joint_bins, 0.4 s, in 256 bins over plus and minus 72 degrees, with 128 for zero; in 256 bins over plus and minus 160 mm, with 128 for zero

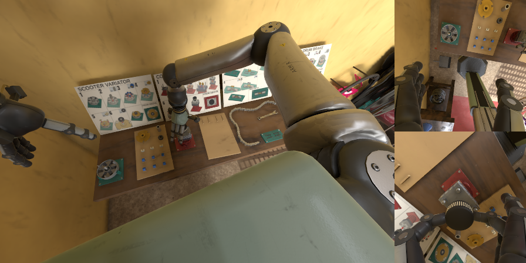R joints 96 24 -112 99 -70 2 26, 515 -110 163, 0 0 -100, -74 67 -1, 39, tips 0 -30 129, 23 78 145, 0 26 131, -23 84 143. L joints 152 45 -131 127 -73 37 -109, 415 251 422, 0 0 -100, 0 -100 0, 126, tips 0 76 145, 23 -74 147, 0 -74 147, -23 -74 147. Torso joints 868. Base. Head -23 57. Camera 121 -26 742, 50 -21 -84, -39 -92 0

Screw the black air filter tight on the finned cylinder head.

128 128 129 128 127 129 194 48 128 128 128 128 128 128 128 128 128 128 128 128 129 128 128 127 127 129 128 255 128 128 128 128 128 128 128 128 128 128 128 128 125 128 128 128 128 128
